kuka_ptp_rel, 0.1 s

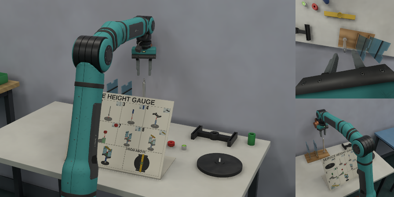R joints -5 13 81 0 86 -15, 791 65 268, 0 0 -100, -34 94 0, 42. Camera -1015 -723 840, 87 37 -34, 39 -92 0

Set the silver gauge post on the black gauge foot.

PTP_REL {A1 0.02, A2 0.01, A3 0.06, A4 0.00, A5 -0.07, A6 -0.02}
